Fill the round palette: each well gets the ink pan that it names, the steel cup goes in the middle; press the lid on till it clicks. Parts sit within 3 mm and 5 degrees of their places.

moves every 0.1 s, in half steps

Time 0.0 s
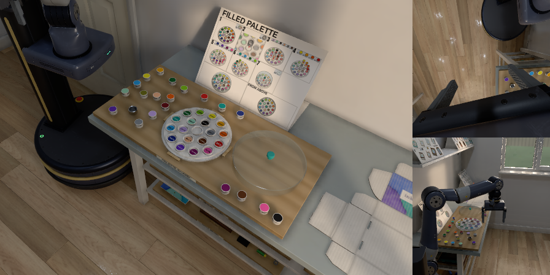C550 R367634450500600500540500592110e366582534

hold
B500499501
B500495503
R500500500 B501491507
B502486511
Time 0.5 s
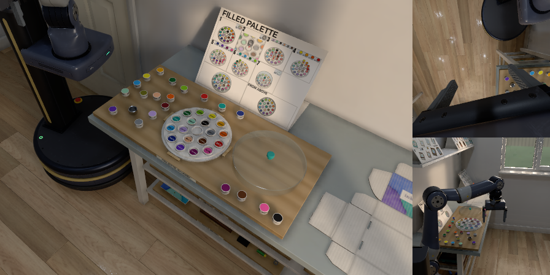C550 R367634447500600500538500592110e365582532

B502481514
B502477517
B503473520
B504469524
B504464527
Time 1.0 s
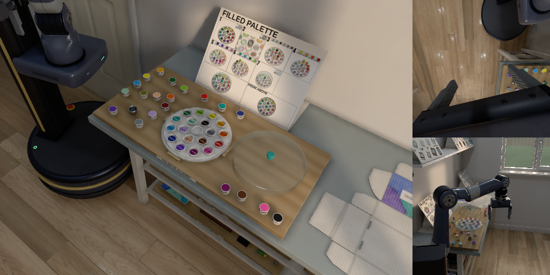C550 R372634435500600500531500595110e364582520

B505460530
B505457533
B506453536
B506449538
B507446540
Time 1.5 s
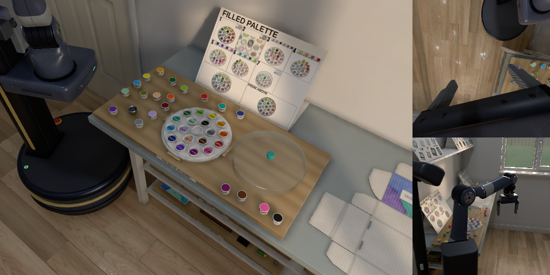C550 R382634413500600500518500598110e362582498

B507443543
B508440546
B508438547
B509436548
B510432551
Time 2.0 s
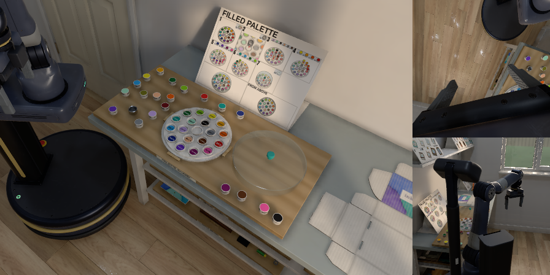C550 R400634387500600500500500600110e365582468

B510432552
B509431553
B509429553
B510426555
B511428555
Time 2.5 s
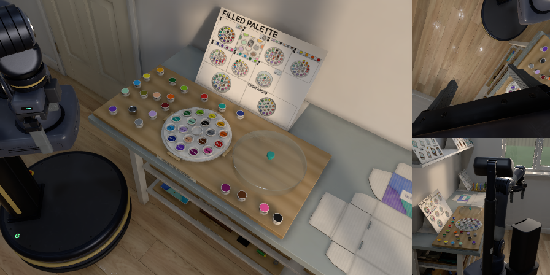C550 R426634362500600500479500598110e375582434

B511428555
B510427555
B510426556
B510427555
B510428554
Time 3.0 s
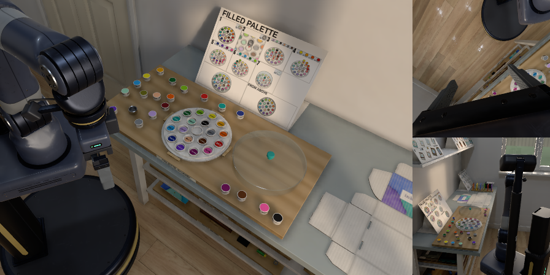C550 R458634342500600500459500591110e393582402

B510430554
B510431553
B510432551
B509434550
B508437548
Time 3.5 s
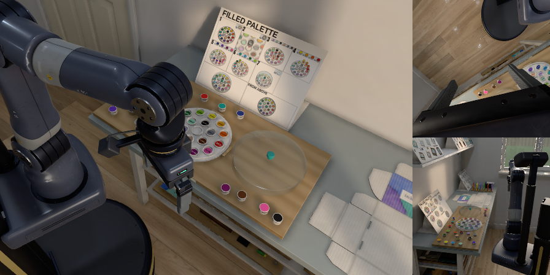C550 R490634330500600500442500581110e415582376

B508439546
B508442544
B507446541
B507449538
B506452536
